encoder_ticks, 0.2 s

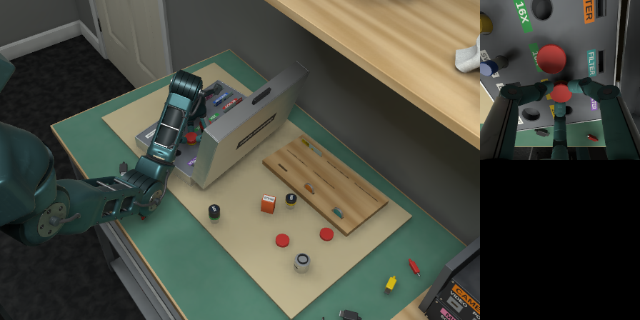R joints -27 40 95 22 -99 155, 519 271 931, 1 0 -100, -45 -89 -1, 26, tips 0 -19 151, 19 11 151, -20 11 151. Torso joints 604. Base. Camera 92 -593 1900, 38 55 -75, 83 -55 1
1739,2504,3126,2302,918,3809,26,0,-19,151,19,11,151,-20,11,151,604,0,0,2048

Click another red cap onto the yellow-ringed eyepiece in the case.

1739,2494,3104,2301,938,3801,11,0,1,141,-8,-3,135,8,-4,134,603,0,0,2048
